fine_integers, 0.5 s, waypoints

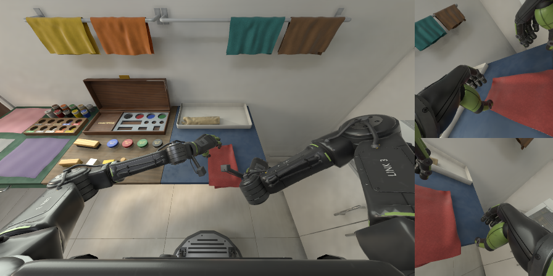R 387 -193 886, 23 -10 -97, 81 -53 25, 42, tips 15 18 125, 21 76 125, 4 76 125, -12 76 122, -28 78 109. L 486 -29 904, 31 -26 -91, -58 70 -41, 45, tips 15 -17 124, 21 -77 125, 4 -77 125, -13 -78 122, -27 -80 110. Base. Head 0 49. Camera 102 0 1435, 66 0 -75, 0 -100 0
38735,-19253,88574,25774,14005,2380,4243,1489,1818,12455,2113,7560,12531,385,7562,12513,-1232,7581,12192,-2757,7828,10945,48606,-2860,90361,-9991,27053,-5389,4546,1475,-1665,12443,2133,-7738,12526,351,-7683,12535,-1291,-7795,12189,-2741,-7992,10961,0,0,0,16,8499

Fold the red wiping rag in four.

38990,-19933,88058,22651,15767,4092,4824,1488,1573,12462,2115,7797,12531,384,7802,12514,-1232,7841,12191,-2757,8032,10945,45037,-1161,90305,-11154,25670,-5330,5201,1470,-1390,12443,2134,-8006,12525,373,-8066,12539,-1292,-8070,12188,-2742,-8174,10961,6,2,-1,22,8495
